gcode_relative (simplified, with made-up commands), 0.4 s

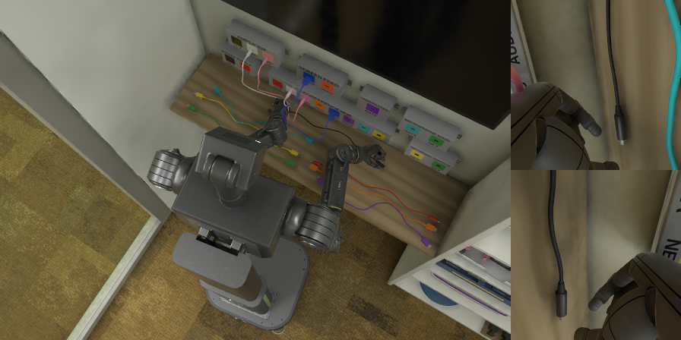R 479 -334 902, -14 -77 -63, 98 -18 0, 11, tips 12 23 104, 13 56 105, 5 37 63, -8 34 55, -18 33 50. L 552 108 899, 37 69 -62, -87 49 3, 17, tips 12 -19 105, 13 -61 105, 5 -36 62, -8 -34 56, -18 -33 50. Base. Camera -195 -247 2504, 28 19 -94, 38 -92 -7

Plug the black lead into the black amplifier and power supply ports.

T2 G91 G1 X14.1 Y-0.3 Z-12.9 A2.6 B5.3 C3.9 S21.2
